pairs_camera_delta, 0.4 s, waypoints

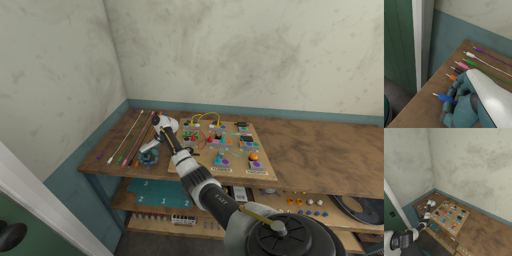R -211 181 713, 0 97 26, -99 2 -10, 0, tips 18 35 105, 19 57 106, 6 44 71, -10 40 63, -21 39 57. Base. Head -41 34. Camera 561, 4 -80 -60

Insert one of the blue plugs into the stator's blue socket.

position x=+4 y=-29 z=-23 rotation rx=+0.0 ry=+0.7 rz=+0.4 grip=-1 thumb thumb_x=+0 thumb_y=+6 thumb_z=-1 index index_x=+1 index_y=-6 index_z=-1 middle middle_x=+0 middle_y=+0 middle_z=-5 ring ring_x=+0 ring_y=+0 ring_z=-4 little little_x=+0 little_y=+1 little_z=-3 | base forward=+0 left=+0 turn_left=+0.0
